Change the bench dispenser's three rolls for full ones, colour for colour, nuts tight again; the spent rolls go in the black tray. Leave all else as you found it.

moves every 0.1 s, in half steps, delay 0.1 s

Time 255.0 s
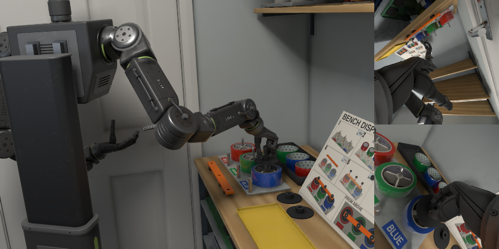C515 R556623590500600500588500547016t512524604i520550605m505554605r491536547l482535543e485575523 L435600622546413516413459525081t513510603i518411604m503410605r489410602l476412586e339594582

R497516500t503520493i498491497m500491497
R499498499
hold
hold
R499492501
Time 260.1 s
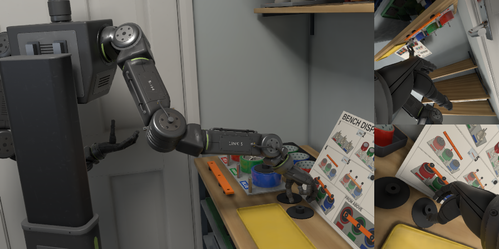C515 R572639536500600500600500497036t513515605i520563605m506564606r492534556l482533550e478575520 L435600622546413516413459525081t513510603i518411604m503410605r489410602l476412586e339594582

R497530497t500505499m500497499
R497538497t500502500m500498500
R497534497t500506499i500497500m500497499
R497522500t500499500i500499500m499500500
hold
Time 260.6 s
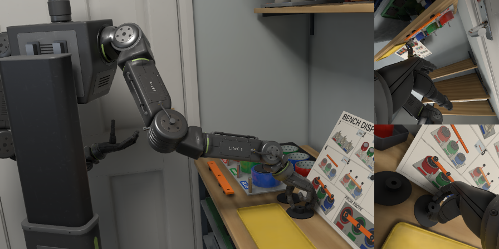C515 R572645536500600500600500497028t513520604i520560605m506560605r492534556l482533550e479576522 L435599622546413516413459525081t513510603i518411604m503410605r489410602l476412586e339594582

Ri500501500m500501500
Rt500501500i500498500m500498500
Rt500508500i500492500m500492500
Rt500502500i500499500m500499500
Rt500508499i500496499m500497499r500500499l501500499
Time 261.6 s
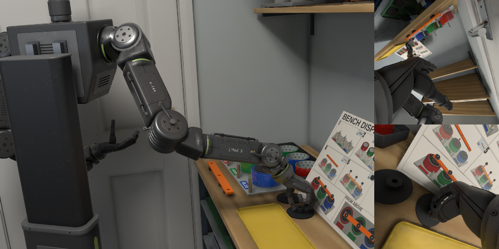C515 R572646536500600500600500497019t513524604i520554605m505555605r492534554l482533548e479577522 L435599622546412516413459525081t513510603i518411604m503410605r489410602l476412586e339594582

Rt501517495i499492498r500500498l501500498
Rt501517495i499491498m500491497r500500498
Rt501518494i499491497r500500498l501501498
Rr500500498l500500498
Ri498491497r500500498l500500498
Rr500500498l500500498
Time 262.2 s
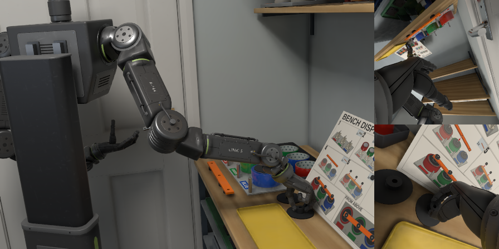C515 R572645536500600500600500497018t513524604i520554605m506555605r492534550l483534545e479577522 L435599622546412516413459525081t513510603i518411604m503410605r489410602l476412586e339594582

R499494501
R499474501500502500500
R499446501
R500410503t502519493m499490496r500501499l500501500e493470463
R498384510500500500500
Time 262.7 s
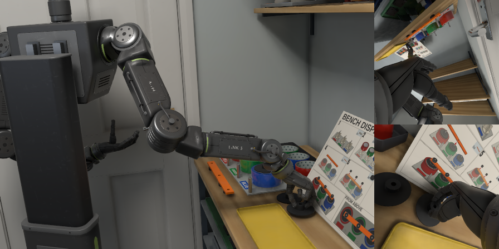C515 R572641536500600500600500497018t513524604i520554605m506555605r492533548l482534543e479576521 L435600622546412516413459525081t513510603i518411604m503410605r489410602l476412586e339594582

R496378534500494500500
R494388565500486500500
R492414597499476501500t502518494r499501499l500501499
R491440623499466501500
R487462640499462501500
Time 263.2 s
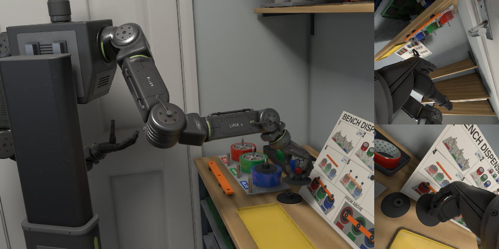C515 R571621545500600500600500504017t513525604i520554605m505555605r492535547l482535543e479570515 L435599622546412516412459525081t513510603i518411604m503410605r489410602l476412586e339594582

R485476647500460500500
R481482648501460501500
R477486649503460500500
R470486647503462500500
R464486647503462500500e547502536
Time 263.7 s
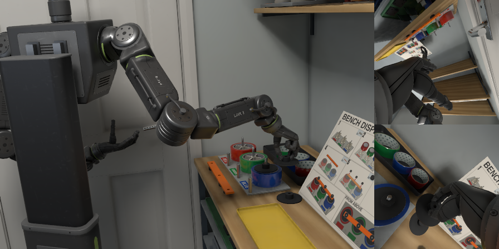C515 R569617572500600499596500529017t513524604i520554605m505555605r491535547l482535542e486571519 L435599622546413516412459525081t513510603i518411604m503410605r489410602l476412586e339594582

R457486643500462500500
R452488642500460500500
R446488639500460500500
R443488636501462501500
R444488631501462501500
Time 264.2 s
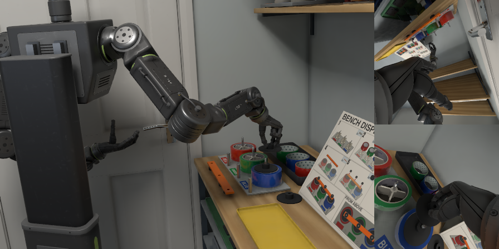C515 R561615599500600499586500552017t513524604i520554605m505555605r491535547l482535542e494571527 L435600622546413516413459525081t513510603i518411604m503410605r489410602l476412586e339594582

R445490621501466501500
R456504597501472501500
R466518569501480499500
R480528540
R488528519
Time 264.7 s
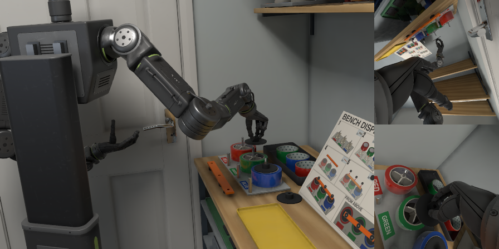C515 R552616619500600499574501567017t513524604i520554605m505555605r491535547l482535542e501573536 L435600622546413516413459525081t513510603i518411604m503410605r489410602l476412586e339594582

R494520508
hold
R497504500501500501500
hold
hold
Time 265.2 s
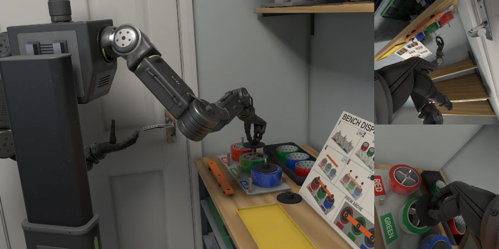C515 R551619621500600500573500568017t513524604i520554605m505555605r491535547l482535542e500574538 L435600622546413516413459525081t513510603i518411604m503410605r489410602l476412586e339594582

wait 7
R496500498
R493502498
R493506498
R493510498
R496514498
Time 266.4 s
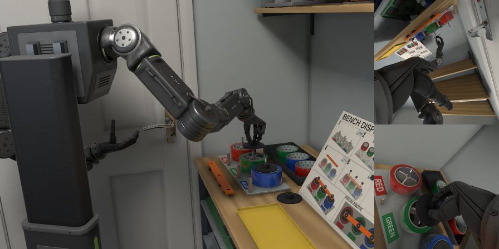C515 R551620620500600500573500568017t513524604i520554605m505555605r491535547l482535542e500574537 L435600622546413516413459525081t513510603i518411604m503410605r489410602l476412586e339594582

R496514498
R497514497
R497514497t500518494r500501500
R499514499
R497516500
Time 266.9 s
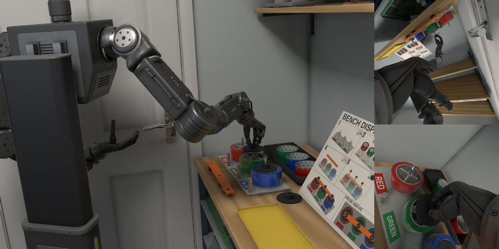C515 R551623620500600500573500568018t513524604i520554605m505555605r491536547l482535542e499575538 L435600622546413516413459525081t513510603i518411604m503410605r489410602l476412586e339594582

R497516500
R497516500
R497514500
R497514500
R497514500
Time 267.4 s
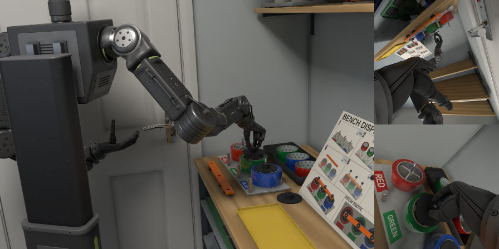C515 R551626620500600500573500568018t512524604i520554605m505555605r491536547l482535542e498576538 L435600622546413516413459525081t513510603i518411604m503410605r489410602l476412586e339594582

R499514499
R499514499
R499514499
R497512500
R497508500
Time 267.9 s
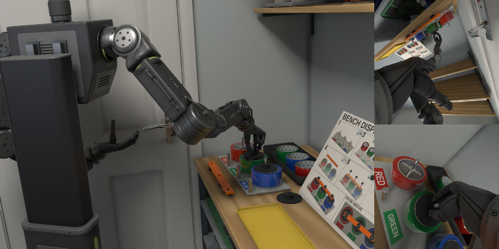C515 R551629620500600500573500568018t512524604i520554605m505555605r491536547l482535542e498577539 L435600622546413516413459525081t513510603i518411604m503410605r489410602l476412586e339594582

hold
Rt502518494
hold
hold
Rt501511497i499495498m500493497
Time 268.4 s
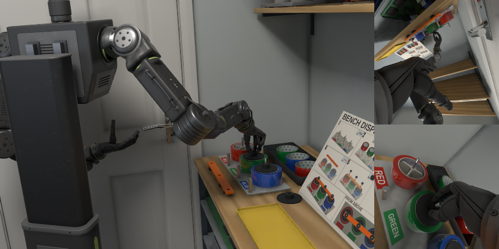C515 R551630620500600500573500568018t512524604i520554605m505555605r491536547l482535542e497578539 L435600622546413516413459525081t513510603i518411604m503410605r489410602l476412586e339594582

Rt500502500i500499500m500499500
R499496499t500499500i500501500m500501500
R499494499t500499500i500502500m500502500
Rt500499500i500502500m500502500
R499490501t500501500i500499500m500499500
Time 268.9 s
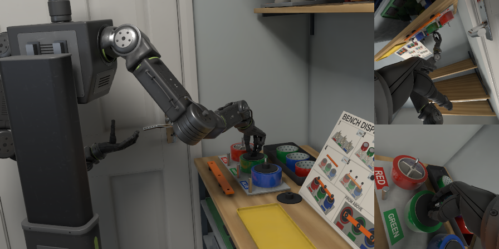C515 R551630620500600500573500568022t512522604i520556605m505557605r491536547l482535542e497577539 L435600622546413516413459525081t513510603i518411604m503410605r489410602l476412586e339594582

R499470501t500496500i500504500m500504500
R499444499t500494500i500507500m500506500r500500501l500499501
R502420482t500494500r500498505l500498504
R509410459499504499500t500496500r500499504l501497504
R516428428500516500500r500498504l501499505
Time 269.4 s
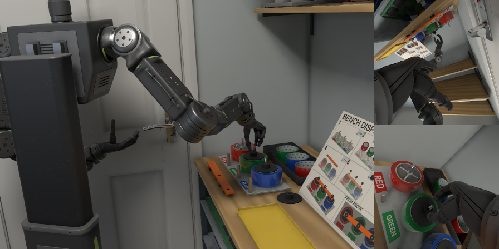C515 R551622619500600500573500568034t512517604i520562605m505563605r491535550l482534545e499576537 L435600622546413516413459525081t513510603i518411604m503410605r489410602l476412586e339594582

R523456400500530500500r500499504
R529486378500538500500r500499504
R533506364500540500500r500500503l500500501
R536514359499540499500l500500501e444492443
R536518356497540500500l500500501
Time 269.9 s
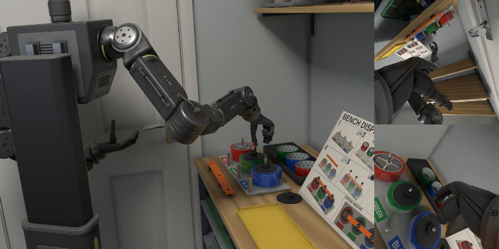C515 R556615600500600501585500553035t512515604i520563605m505563605r492533555l482533549e493573527 L435600622546412516412459525081t513510603i518411604m503410605r489410602l476412586e339594582

R534520354497540500500
R534524354499542499500
R533530358499544499500
R531540368499544499500
R524560391499534499500
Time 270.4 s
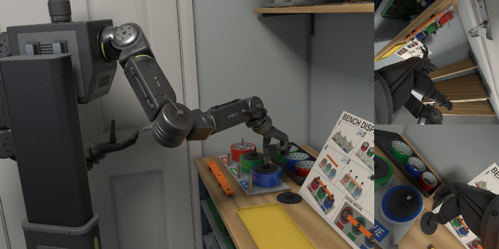C515 R563620573500600500596500529035t512515604i520563605m505563605r492534555l482533549e483571518 L435600622546412516413459525081t513510603i518411604m503410605r489410602l476412586e339594582

R519580417
R509588448
R505586473
R499568490
R497550497
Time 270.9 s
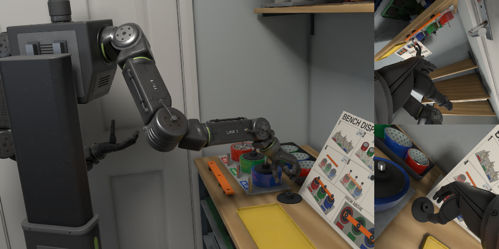C515 R566634560500600500598500518035t512515604i520563605m505563605r492534555l482533549e479574519 L435599622546413516413459525081t513510603i518411604m503410605r489410602l476412586e339594582

R497528500
hold
R499504501500500500500
hold
hold
hold
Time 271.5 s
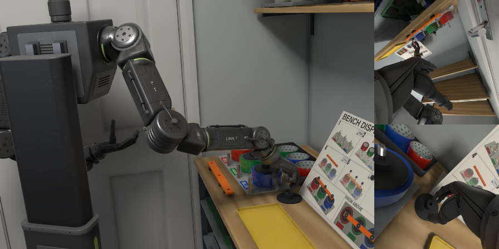C515 R566639560500600500598500518035t512515604i520563605m505563605r492534555l482533549e479576522 L435600622546413516413459525081t513510603i518411604m503410605r489410602l476412586e339594582

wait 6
R511504503t500502500i500498500m500498500
R524512505t501505500
R525522507t500502500
R518530505t501507499i500497499m500497499
R508530503t500499500i500499500m500499500
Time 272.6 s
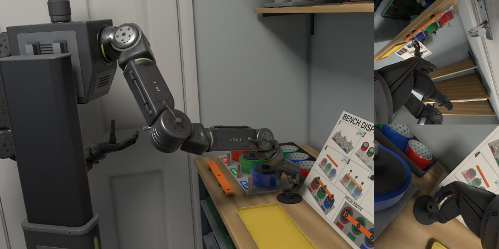C515 R569641560500600500598500518030t513518604i520561605m505561605r492534555l482533549e481577523 L435600622546413516413459525081t513510603i518411604m503410605r489410602l476412586e339594582

R501524501
R497516500i500501501m500501501
R497508500i500501500m500501500
hold
Rt500503500i500496500m500497500
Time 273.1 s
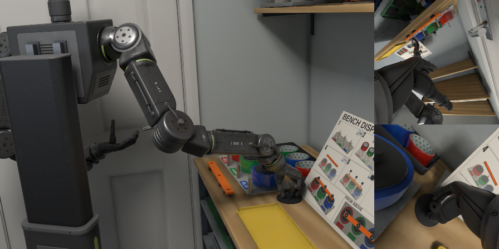C515 R570645560500600500598500518031t513518604i520561605m505561605r492534555l482533549e482578526 L435600622546413516413459525081t513510603i518411604m503410605r489410602l476412586e339594582

Rt500508500i500491500m500491500
Rt500502500i500499500m500499500
Rt501509498i499497499m500496499r500500499
Rt502516495i499494498m500494497r500500497l500500498
Rt502521493i499490497m500490496
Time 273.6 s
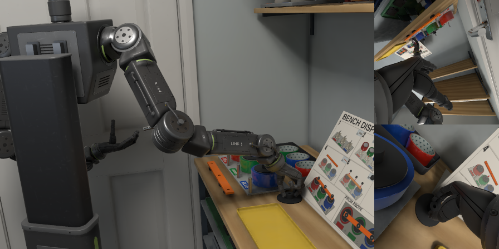C515 R570646560500600500598500518021t513523604i520557605m505557605r492534555l482533549e483578526 L435600622546412516412459525081t513510603i518411604m503410605r489410602l476412586e339594582

Rl501500498
Rt501518494i499490497r500500498l501501498
Rr500500498
Rr500500498l500500498
Rr500500498l500500498
hold
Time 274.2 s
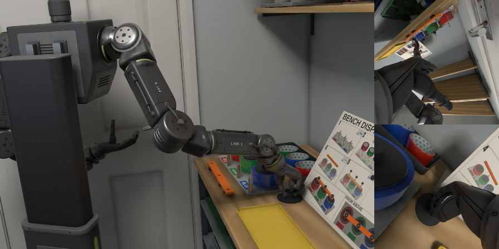C515 R570646560500600500598500518018t513525604i520556605m505555604r492533551l482534546e482578526 L435600622546412516413459525081t513510603i518411604m503410605r489410602l476412586e339594582

Rt502518494r500500498l500500498
R499494501
R499470501
R499440501r500501499l500501499
R500402503
R495378507500498500500e506458456
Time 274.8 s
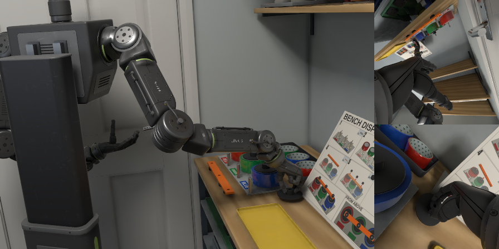C515 R570641561500600500598500517018t513525604i521556605m505555604r492534548l482534543e482577525 L435600622546413516413459525081t513510603i518411604m503410605r489410602l476412586e339594582

R492370529500494500500e513458461
R483378559500488500500r500501499
R473408595499476501500
R465438622499466501500
R460466640500460503500
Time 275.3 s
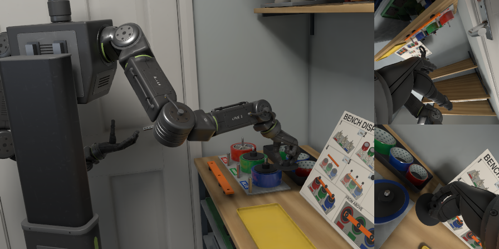C515 R568619569500600500597500524018t513525604i521556605m505555604r492535547l482535543e484571518 L435599622546412516412459525081t513510603i518411604m503410605r489410602l476412586e339594582

R459482647501458501500
R457490651501460501500
R457494651500460500500
R455496652500460500500
R455496652501460499500
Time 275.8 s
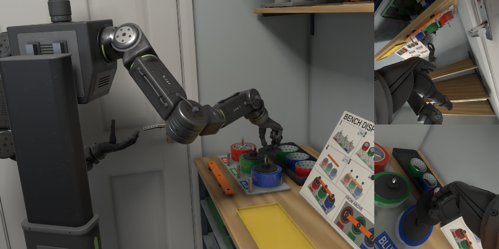C515 R560616597500600499588501548018t513525604i521556605m505555604r492535547l482535543e493572525 L435600622546413516413459525081t513510603i518411604m503410605r489410602l476412586e339594582

R455496652503458500500e559500573
R457496651503458500500
R457496651501458501500
R457498651501460501500
R459496647500462500500
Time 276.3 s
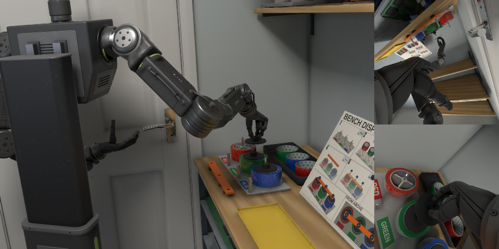C515 R552616625500600499572501570018t513525604i521556605m505555604r492535547l482535543e503572539 L435600622546413516413459525081t513510603i518411604m503410605r489410602l476412586e339594582

R460496640501464499500
R467498620501468499500
R472502599503472500500
R480510564
R489516535
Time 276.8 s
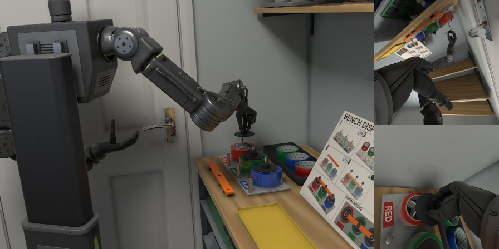C515 R546617649500600499555501583018t513525604i521556605m505555604r492535547l482535543e510573557 L435600623546413516413459525081t513510603i518411604m503410605r489410602l476412586e339594582

R494514514
hold
hold
hold
hold
hold
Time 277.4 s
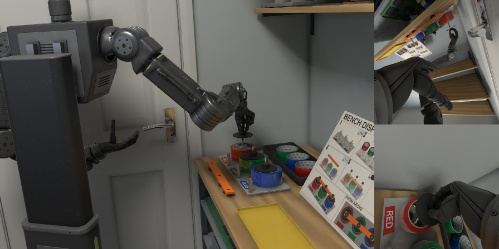C515 R545619652500600500553500585018t513525604i521556605m505555604r492535547l482535543e509574561 L435600622546413516413459525081t513510603i518411604m503410605r489410602l476412586e339594582

Rt503518494i498490497m500492498r499501500
hold
hold
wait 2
R497500497
R496504496
